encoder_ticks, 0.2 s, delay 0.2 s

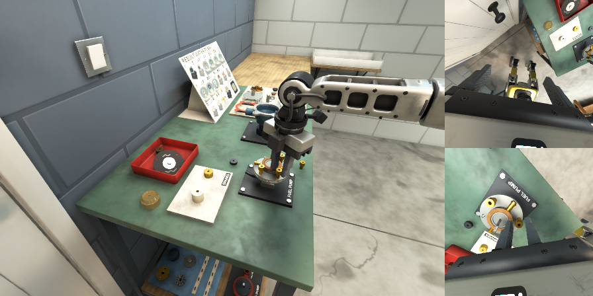R joints 97 68 -101 104 -89 85 115, 422 -343 102, 0 0 -100, -98 -17 0, 26. L joints 157 22 -124 77 -33 104 -137, 380 136 457, 0 0 -100, 0 -100 0, 110. Torso joints 431. Base. Head -25 36. Camera 119 -37 460, 73 -34 -59, -42 -91 0
3148,2827,900,3232,1038,3014,3359,26,3829,2296,635,2926,1678,3232,495,110,431,0,0,2048,1763,2458

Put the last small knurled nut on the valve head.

3165,2829,913,3233,1051,3040,3356,26,3829,2296,635,2927,1678,3232,495,110,431,0,0,2048,1764,2457
